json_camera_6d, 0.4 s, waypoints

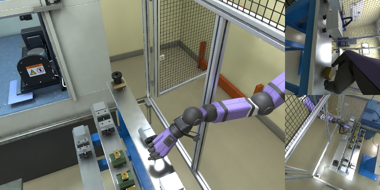R 47 245 960, -51 42 75, -48 59 -65, 25, tips 15 17 122, 15 78 123, 6 36 87, -8 31 78, -18 32 70. Base. Camera 1006, -5 -75 -65
{"arm": {"position": [0.047, 0.245, 0.960], "rotation": [0.714, 0.694, 0.094, -0.484, 0.586, -0.650], "gripper": 0.025, "thumb": [0.015, 0.017, 0.122], "index": [0.015, 0.078, 0.123], "middle": [0.006, 0.036, 0.087], "ring": [-0.008, 0.031, 0.078], "little": [-0.018, 0.032, 0.070]}, "base": [0.000, 0.000, 0.000]}

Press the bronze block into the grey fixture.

{"arm": {"position": [0.047, 0.245, 0.960], "rotation": [0.714, 0.693, 0.094, -0.484, 0.586, -0.649], "gripper": 0.008, "thumb": [0.015, 0.026, 0.121], "index": [0.016, 0.064, 0.122], "middle": [0.006, 0.036, 0.087], "ring": [-0.008, 0.031, 0.078], "little": [-0.018, 0.032, 0.071]}, "base": [0.000, 0.000, 0.000]}
